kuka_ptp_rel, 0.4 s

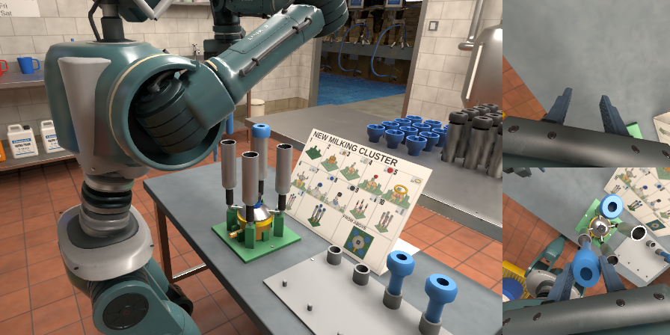R joints 121 8 -85 101 -58 92 45, 304 49 433, 0 -1 -100, 77 -64 0, 42. L joints 93 72 -117 116 80 -68 -82, 369 330 134, 0 0 -100, 79 -62 0, 46. Torso joints 434. Base. Camera -132 -722 601, 50 76 -40, 84 -55 1

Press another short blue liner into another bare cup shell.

R: PTP_REL {A1 -0.46, A2 -1.19, A3 -0.50, A4 0.21, A5 -0.63, A6 -1.04, A7 0.94}
R: GRIP(39.5)
L: PTP_REL {A1 -0.03, A2 0.10, A3 -0.01, A4 -0.02, A5 0.00, A6 0.07, A7 -0.12}
